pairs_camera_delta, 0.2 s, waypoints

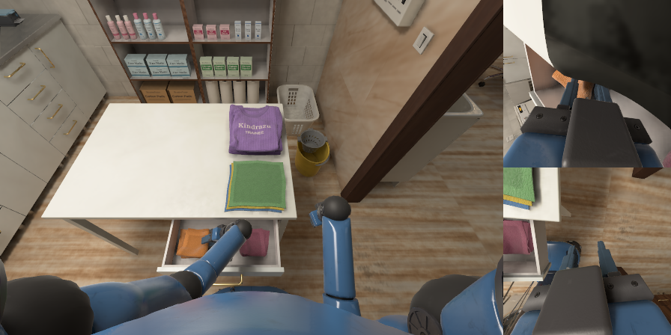R 257 200 803, 9 37 93, 95 -30 3, 39. L -193 327 932, -71 41 58, 71 40 58, 32. Base. Head 0 55. Camera 1662, 0 -57 -82

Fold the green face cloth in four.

R: position x=+0 y=+0 z=+0 | L: position x=+2 y=+0 z=+0 | base forward=+0 left=+0 turn_left=+0.0
